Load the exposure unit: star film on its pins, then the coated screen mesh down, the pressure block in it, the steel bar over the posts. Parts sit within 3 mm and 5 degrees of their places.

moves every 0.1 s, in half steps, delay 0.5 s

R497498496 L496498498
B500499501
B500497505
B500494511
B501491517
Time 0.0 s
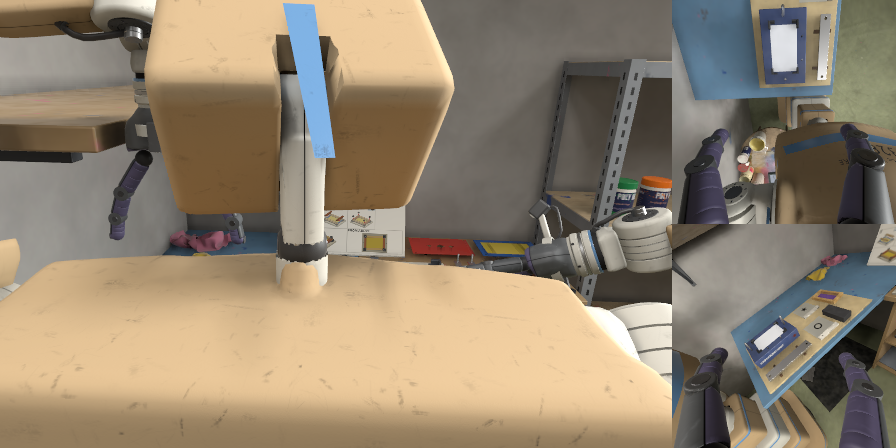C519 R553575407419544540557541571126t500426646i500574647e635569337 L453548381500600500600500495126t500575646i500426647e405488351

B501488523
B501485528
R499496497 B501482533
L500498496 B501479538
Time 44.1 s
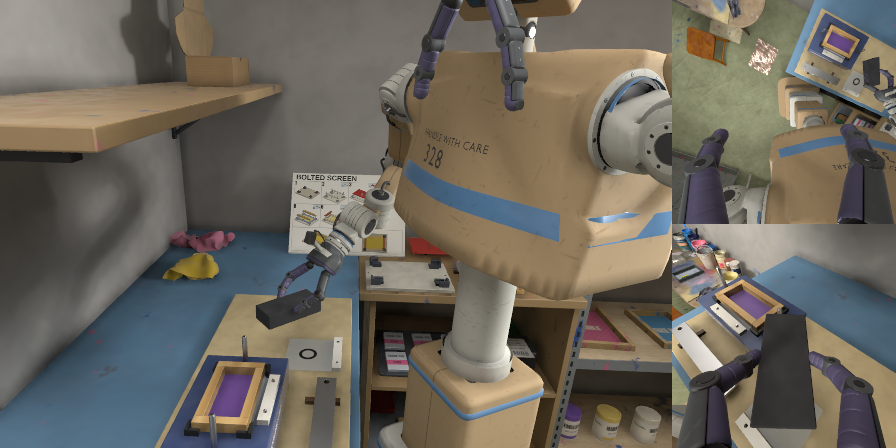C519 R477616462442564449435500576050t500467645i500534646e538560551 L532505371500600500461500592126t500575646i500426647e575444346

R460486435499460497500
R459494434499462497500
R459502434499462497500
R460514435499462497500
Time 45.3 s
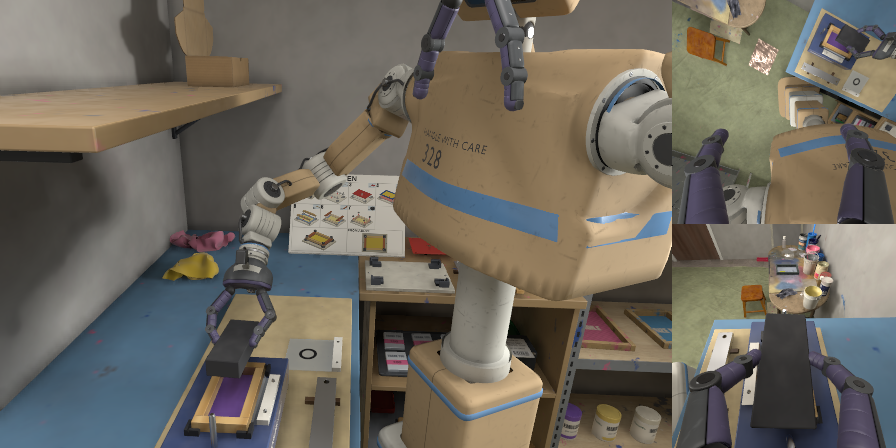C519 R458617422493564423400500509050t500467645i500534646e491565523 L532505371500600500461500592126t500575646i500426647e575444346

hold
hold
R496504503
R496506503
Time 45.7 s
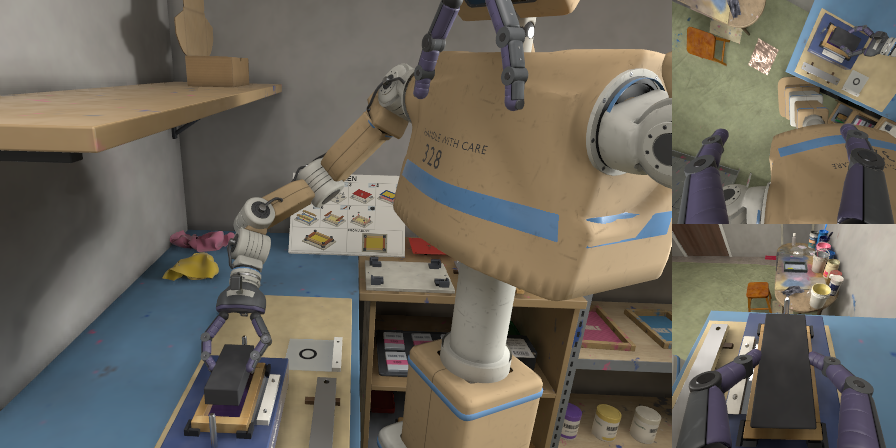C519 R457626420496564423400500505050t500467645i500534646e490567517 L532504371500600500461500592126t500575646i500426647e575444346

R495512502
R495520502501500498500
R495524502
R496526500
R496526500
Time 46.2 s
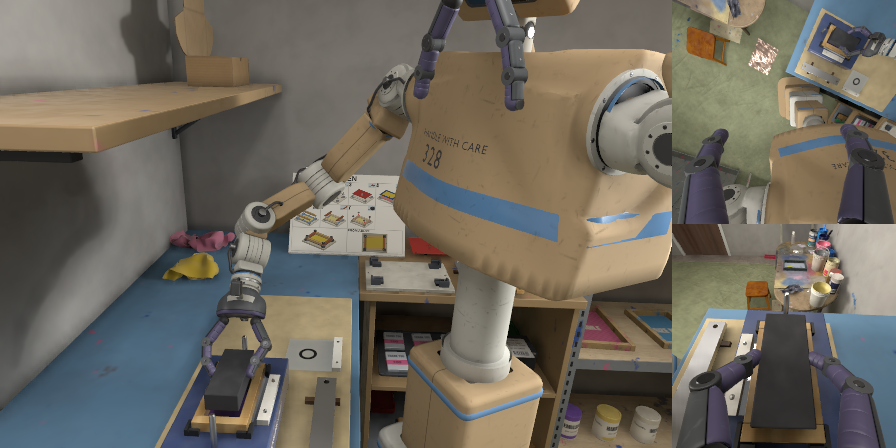C519 R457627420496564423400500505050t500467645i500534646e490568517 L532504371500600500461500592126t500575646i500426647e575444346

R496524500t500520495i500469491
Rt500507499i500489499
R496508503t500499500i500501500
R496508503t500497500i500503500
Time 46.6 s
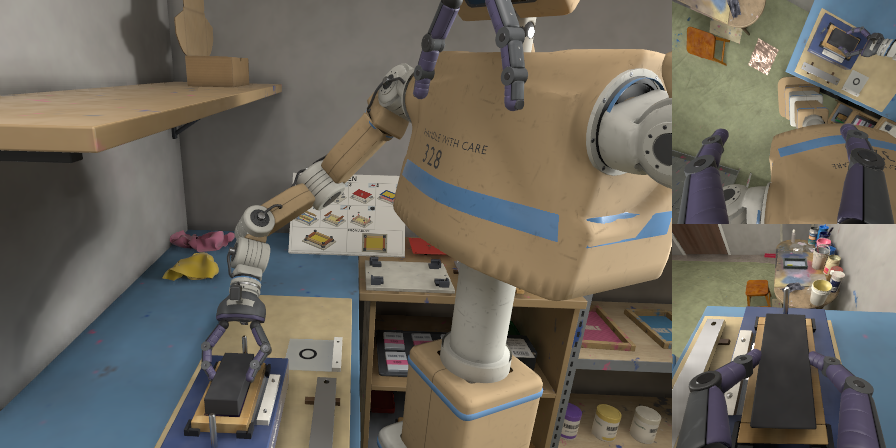C519 R457631420496564423400501505050t500467645i500534646e491568515 L532505371500600500461500592126t500575646i500426647e575444346

Rt500496500i500505500
Rt500491500i500510500
Ri500511500
Rt500495500i500511500
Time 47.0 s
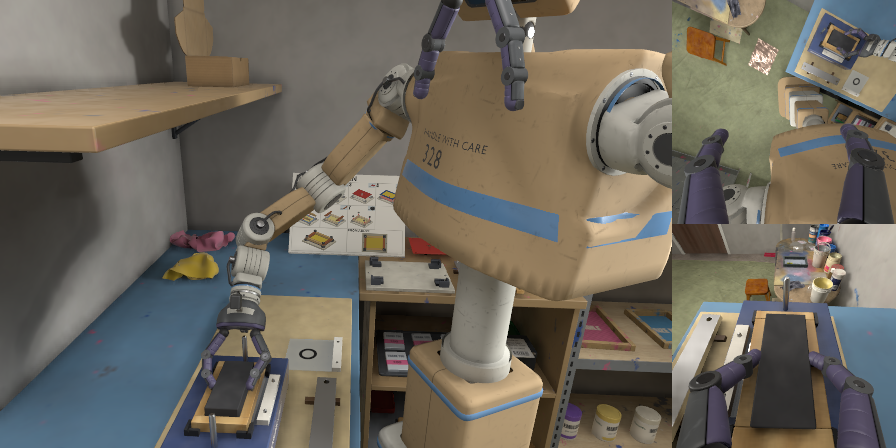C519 R457634420496564423400501505051t500467646i500534646e491569513 L532505371500600500461500592126t500575646i500426647e575444346

Rt500499500i500508500
Ri500506500
hold
Ri500498500
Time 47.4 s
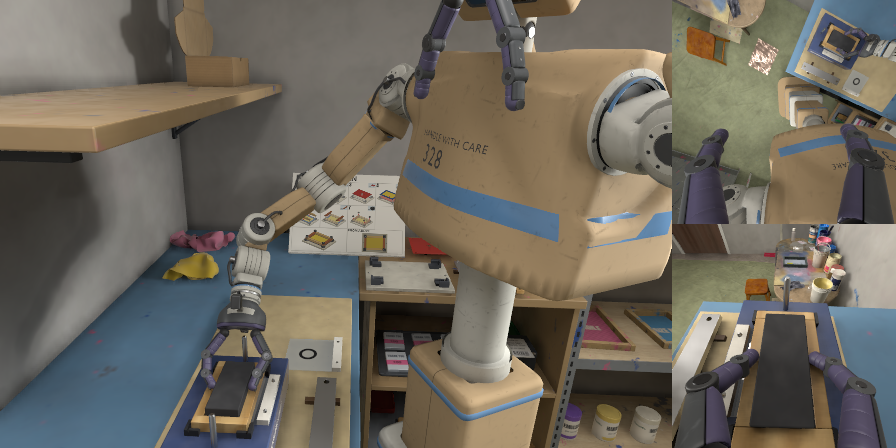C519 R457634420496564423400500505060t500461646i500538646e491569514 L532505371500600500461500592126t500575646i500426647e575444346

Ri500495500
hold
Rt500504500i500495500
R497502501t500500501i500498500
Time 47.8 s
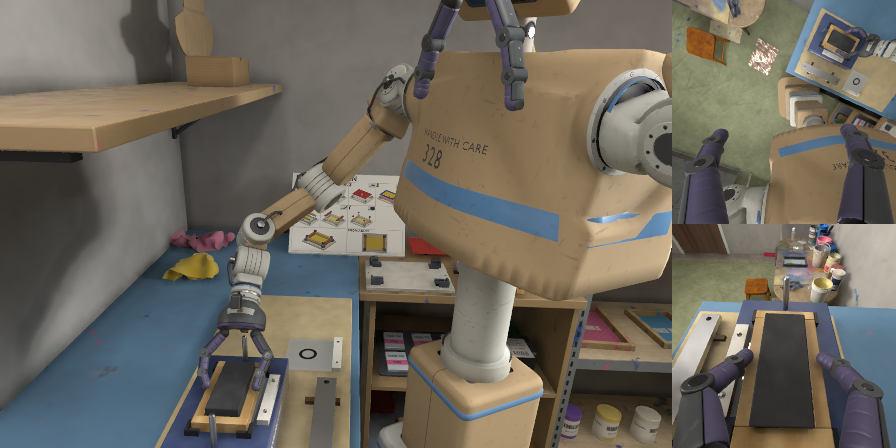C519 R457634420496564423400500505074t500456646i500547646e491569514 L532505371500600500461500592126t500575646i500426647e575444346

R497488501t500499500i500497500
R502472501t500505500i500499501
R521462503498500499500t500504500
R546464503t500505500i500501500
R573478504497498501500t500501500e538510539
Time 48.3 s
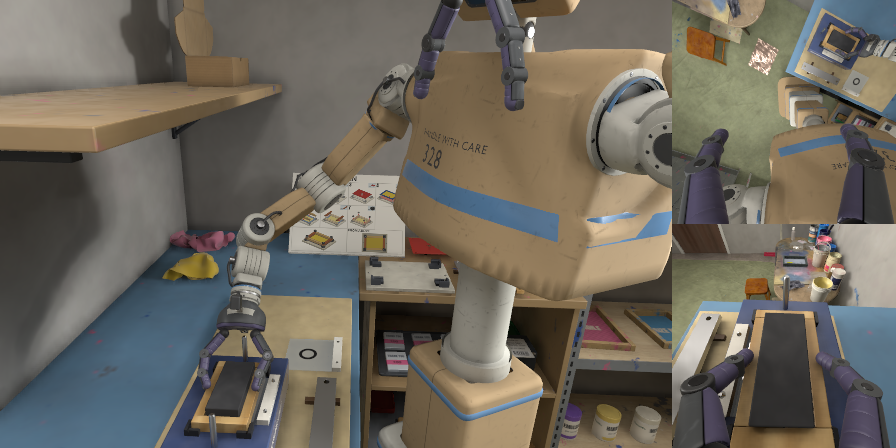C519 R457634420496564423400501505072t500457646i500545646e491569513 L532505371500600500461500592126t500575646i500426647e575444346

R589498503496498500500t500510498i500484498
R596516505496498500500t500503500i500495500
R594526504496500500500i500495500
R585532503496500500500t500504500i500492500
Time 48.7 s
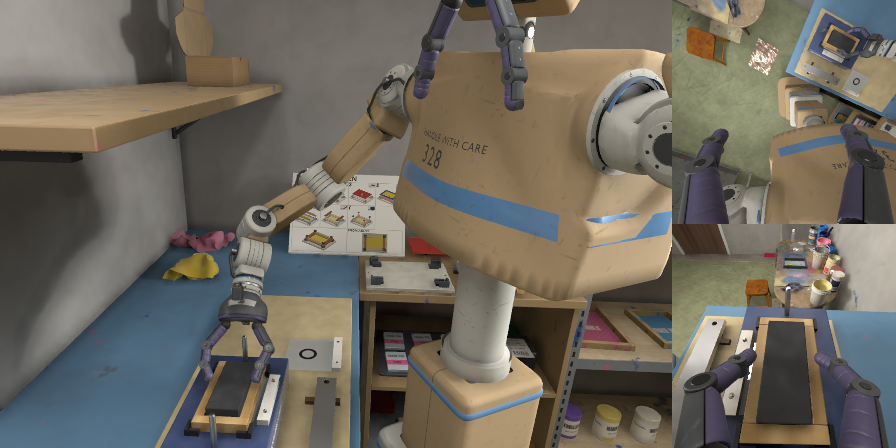C519 R459628420496564423400501506067t500461646i500544647e492568517 L532505371500600500461500592126t500575646i500426647e575444346

R579540505496500500500t500499500i500498500
R562548504t500499500i500499500
R546554503497498501500
R524548502
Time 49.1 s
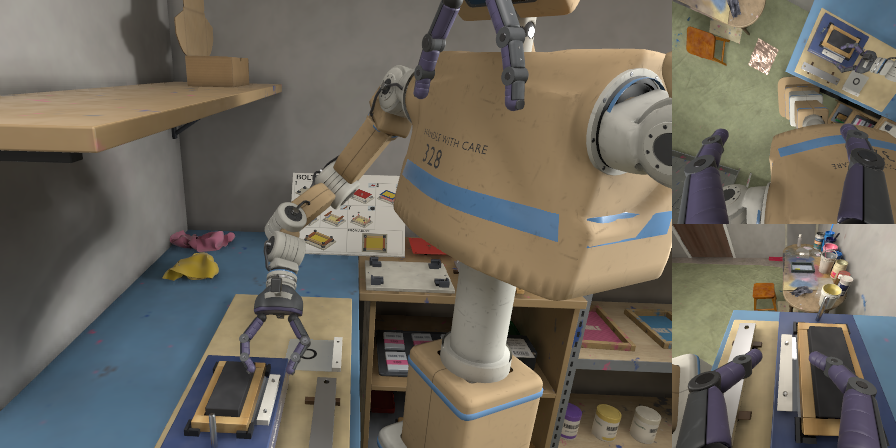C519 R477626421496563422400500505051t500467645i500535646e501571526 L532504371500600500461500592126t500575646i500426647e575444346

R508536502
R501522503
hold
hold
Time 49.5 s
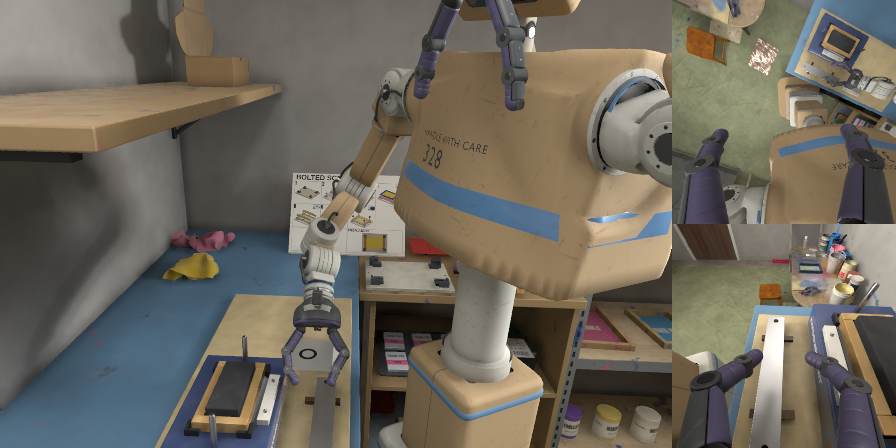C519 R494634422496561421400500505050t500467646i500533646e513574529 L532505371500600500461500592126t500575646i500426647e575444346

hold
R496518491500502500500
R494532483
R494540481501502498500
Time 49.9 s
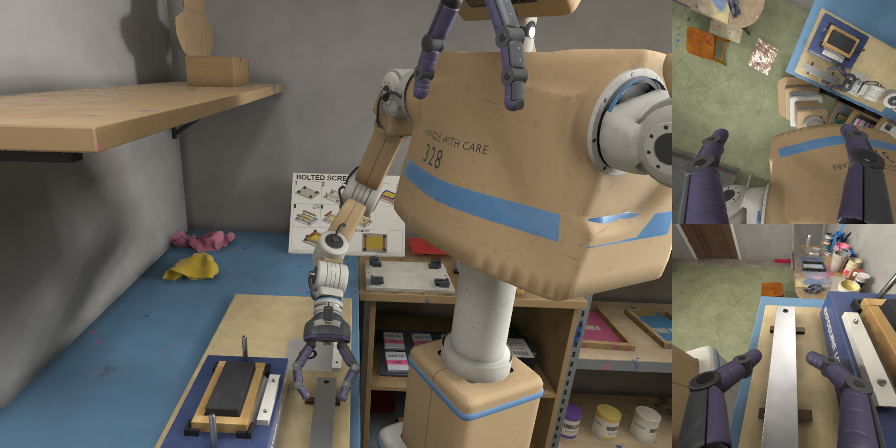C519 R498641422497560420400500504051t500466646i500533646e516576527 L532505371500600500461500592126t500575646i500426647e575444346

R496540486
R497536494
R496528498t500506500i500495500
R497520501t500512500i500488500
R497512501t500512500
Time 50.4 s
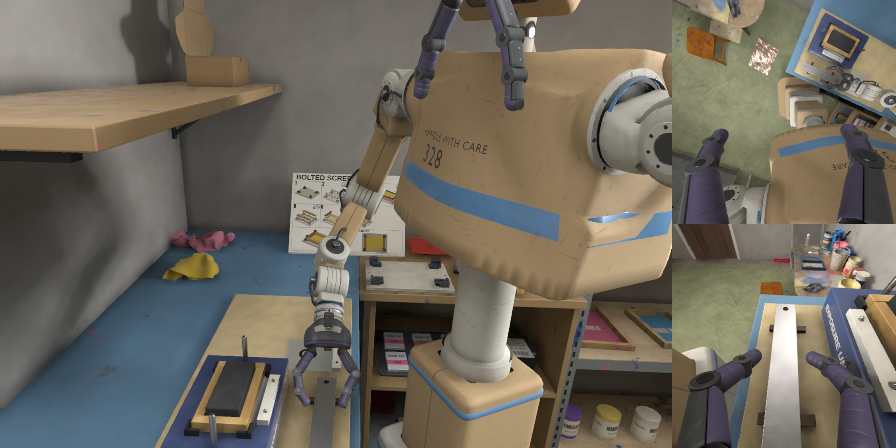C519 R498645420496560420400500505051t500466646i500533646e517579523 L532505371500600500461500592126t500575646i500426647e575444346

Rt500507500i500489500
Rt500508497i500488496
Rt500518493i500474490
Rt500526488i500464482
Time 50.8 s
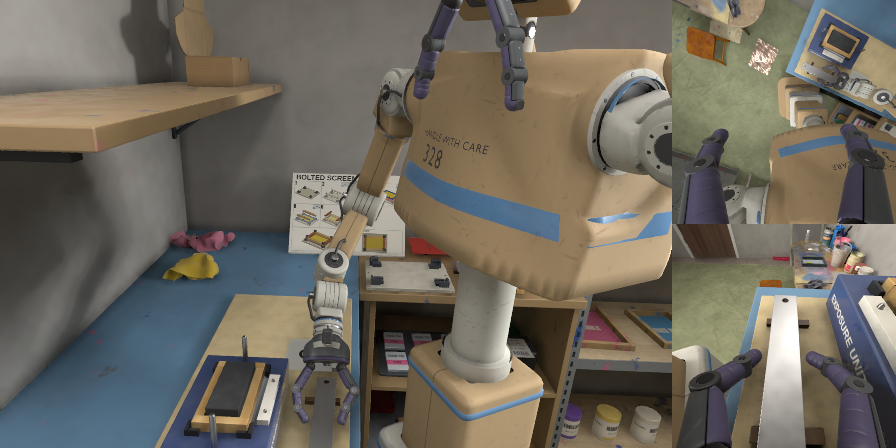C519 R498651418496560420400501505046t500469646i500531646e517580519 L532505371500600500461500592126t500575646i500426647e575444346

R496502503t500525489i500465483
R496486503t500527489i500463483
R494466503e501496514
R485436499497500501500e492490523
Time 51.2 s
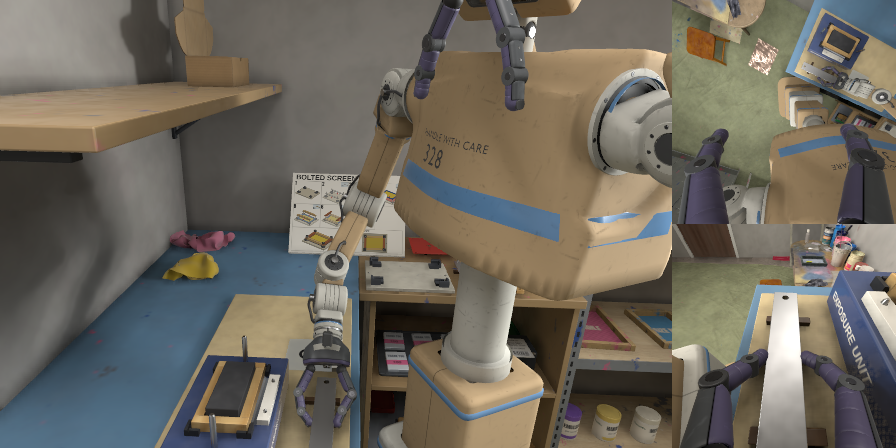C519 R498652418496561420400501505034t500474646i500525646e517580519 L532505371500600500461500592126t500575646i500426647e575444346

R471416502
R450410504
R429418504
R411430504
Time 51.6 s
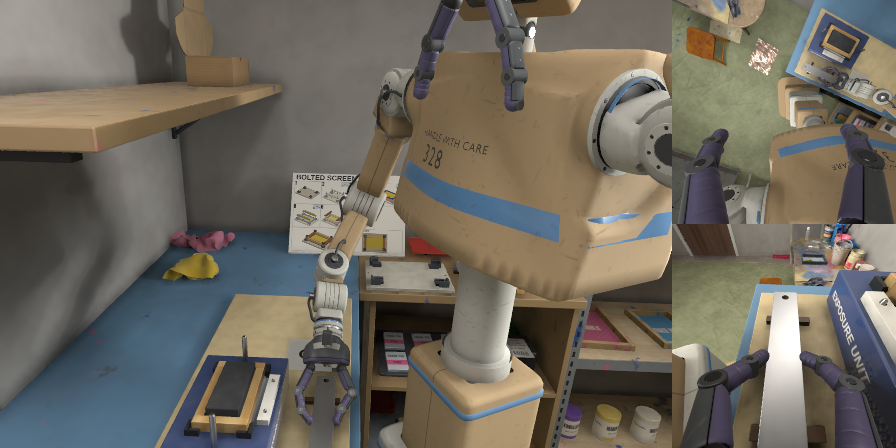C519 R498650418496561421400501505033t500475646i500525646e517580519 L532505371500600500461500592126t500575646i500426647e575444346

R403440506
R403452506
R405460507
R413470505
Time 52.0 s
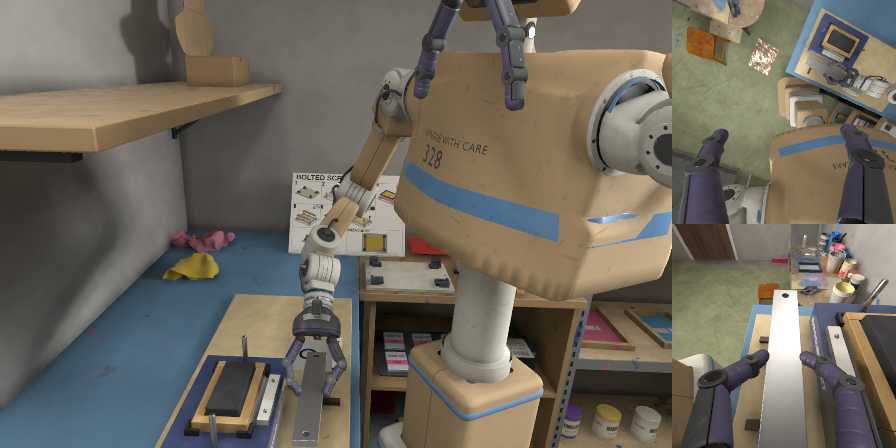C519 R490633419495561421400500506033t500475646i500525646e512576526 L532504371500600500461500592126t500575646i500426647e575444346

R420482504
R443502503
R466514504
R486514504
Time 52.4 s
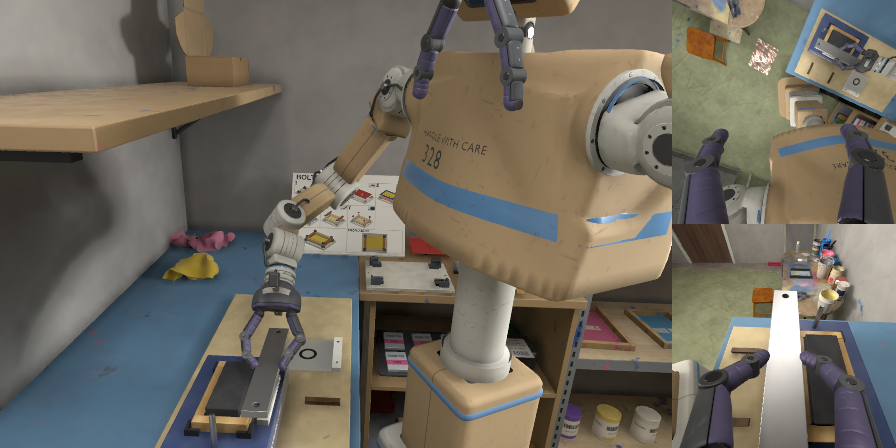C519 R471622420496561421400500506033t500476646i500525646e500570525 L532505371500600500461500592126t500575646i500426647e575444346

hold
hold
hold
hold
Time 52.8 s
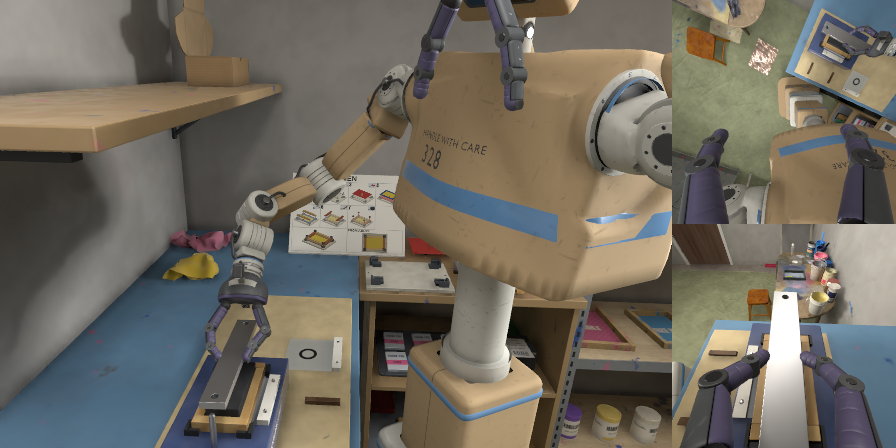C519 R457619420496560420400501505033t500476646i500526646e491567521 L532505371500600500461500592126t500575646i500426647e575444346

hold
hold
R496500500
hold
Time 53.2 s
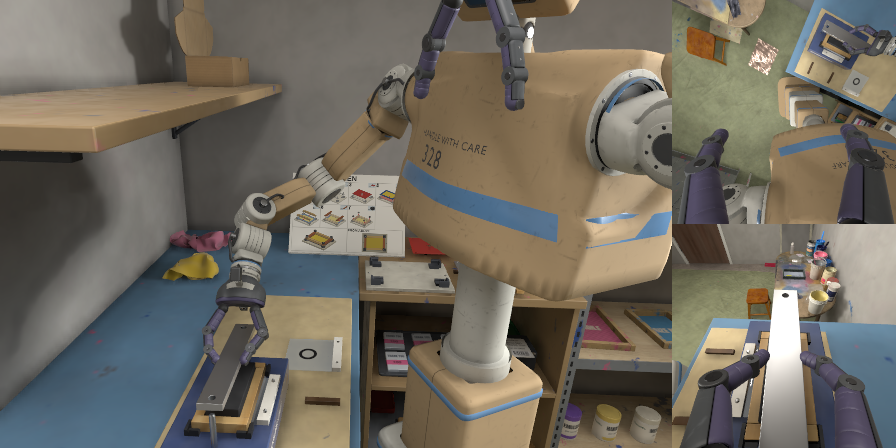C519 R457620420496560420400500505033t500476646i500526646e491567520 L532504371500600500461500592126t500575646i500426647e575444346

hold
hold
R496508503504502500500
R495514502507502499500
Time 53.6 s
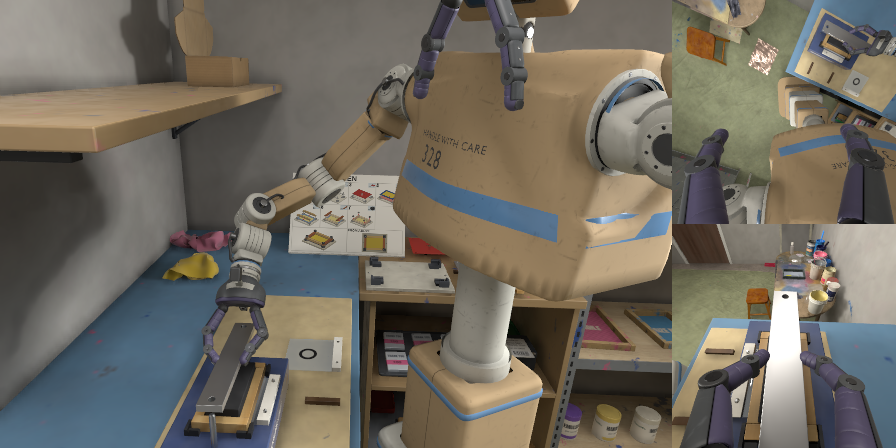C519 R457620420496560420400500506033t500476646i500526646e491567520 L532504371500600500461500592126t500575646i500426647e575444346

R496520500505500498500
R496524503
R498528504
R496528503
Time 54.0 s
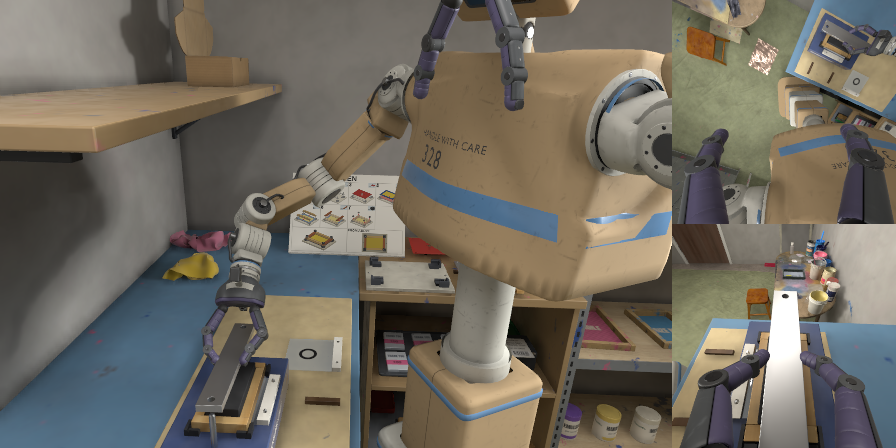C519 R456621420495561421400500506033t500476646i500526646e491567519 L532504371500600500461500592126t500575646i500426647e575444346

R496526503i500462482
R497526501t500520493i500470488
R497520501t500507498i500489497
Rt500499500i500501500
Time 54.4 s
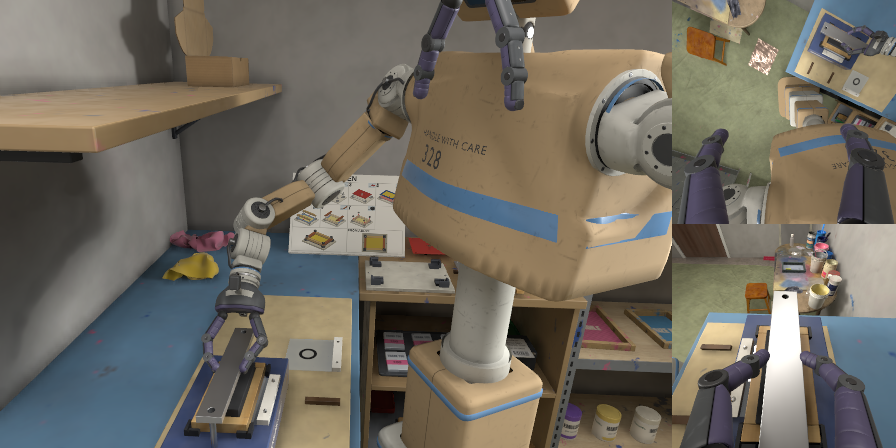C519 R456625420496563423400500506033t500476646i500525646e490567517 L532505371500600500461500592126t500575646i500426647e575444346

R496504503t500497500i500503500
Rt500496500i500505500
Rt500491500i500509500
Ri500507500
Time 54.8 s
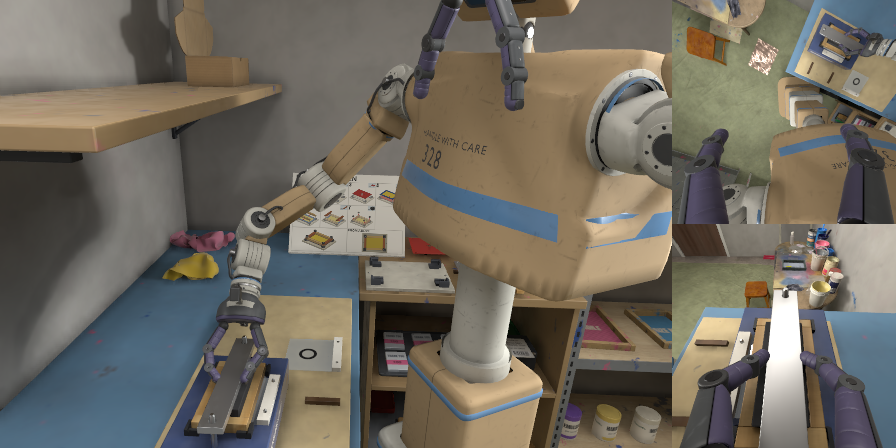C519 R456630420496563423400500506034t500475646i500526647e491569515 L532504371500600500461500592126t500575646i500426647e575444346

Rt500495500i500504500
hold
hold
hold
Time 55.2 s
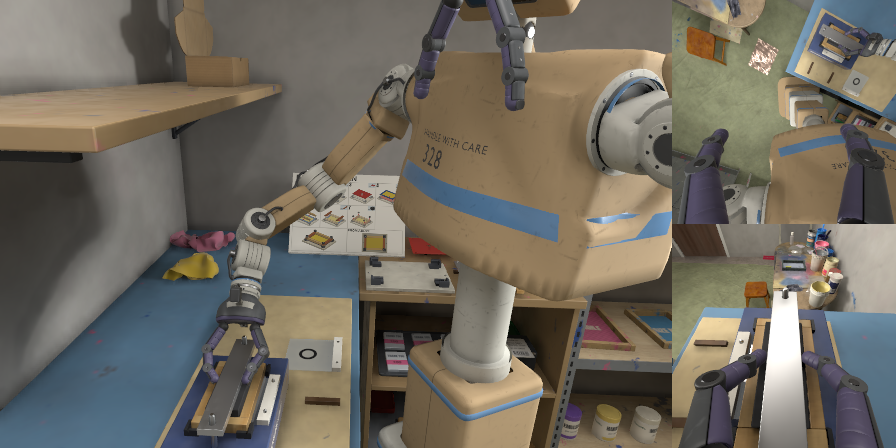C519 R456630420495563423400500506045t500469646i500531647e491569515 L532505371500600500461500592126t500575646i500426647e575444346

hold
R496486503
R496464507t500494500i500506500
R497442521t500484500i500516500e497482535
R498426540e495472550
R500424550t500491500e497468555
R501434553
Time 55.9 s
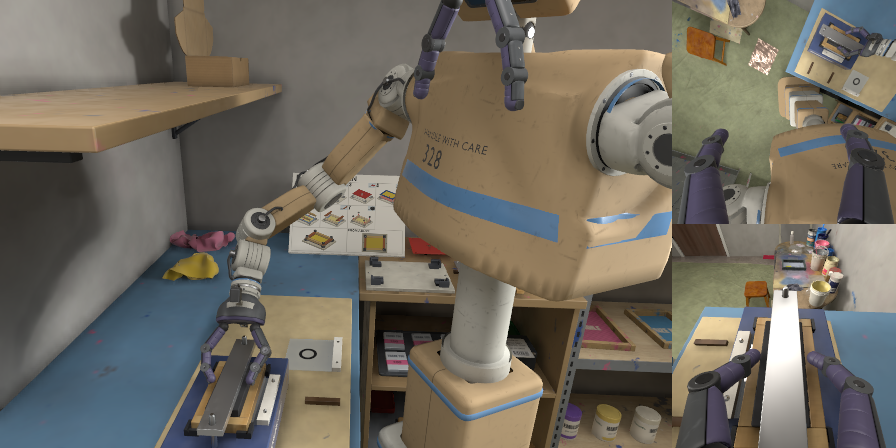C519 R456630420495563423400500506054t500465646i500535647e491569515 L532505371500600500461500592126t500575646i500426647e575444346

R499450543
R498470529
R496488511
R495498504
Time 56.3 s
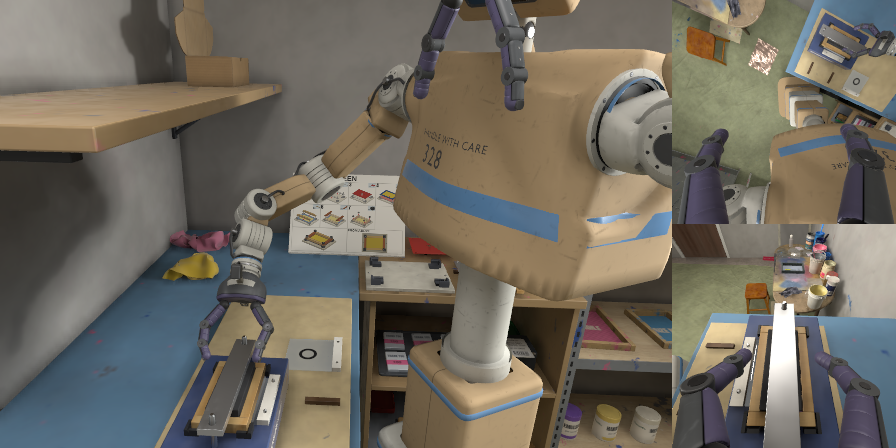C519 R457616426495564423400500507082t500450646i500549647e490563526 L532504371500600500461500592126t500575646i500426647e575444346

hold
hold
hold
hold
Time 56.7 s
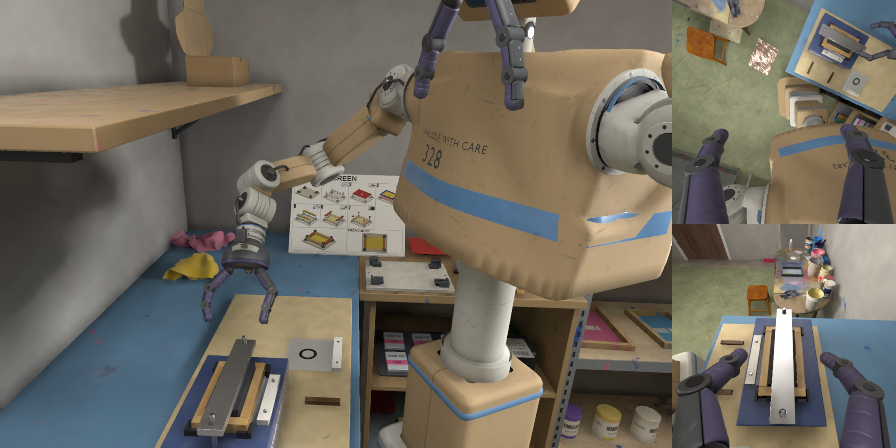C519 R457606433495563423400500506085t500449646i500551647e490558533 L532504371500600500461500592126t500575646i500426647e575444346

hold
hold
hold
hold
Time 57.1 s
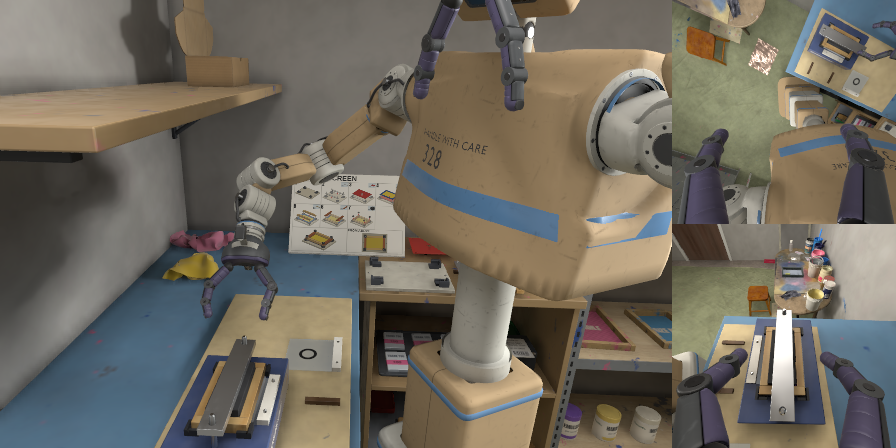C519 R457606433495563423400500506085t500449646i500551647e490558533 L532505371500600500461500592126t500575646i500426647e575444346

hold
hold
hold
hold
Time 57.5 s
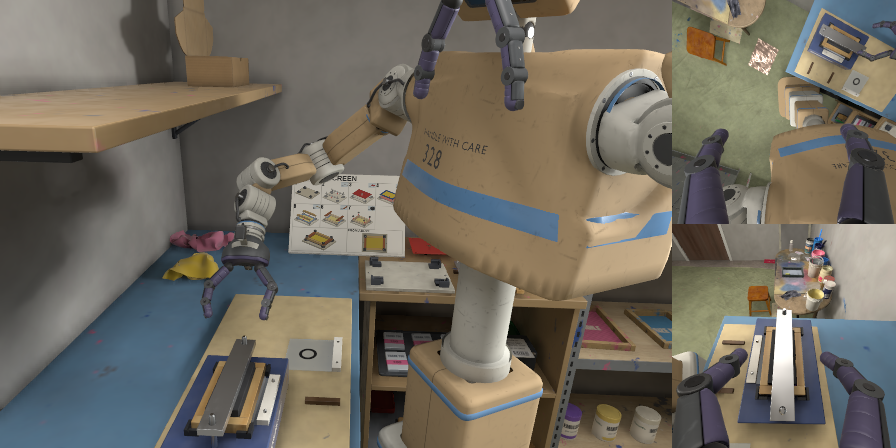C519 R457606433495563423400500506085t500449646i500551647e490558533 L532505371500600500461500592126t500575646i500426647e575444346

hold
hold
hold
hold
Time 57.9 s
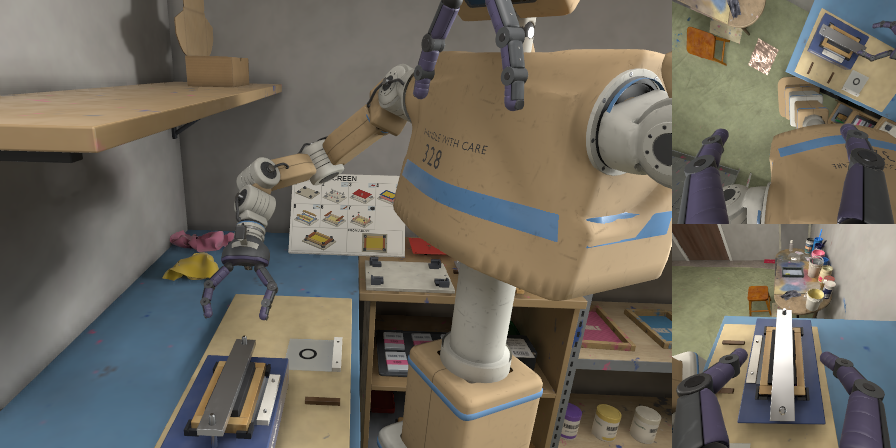C519 R457606433495563423400500506085t500449646i500551647e490558533 L532505371500600500461500592126t500575646i500426647e575444346

done
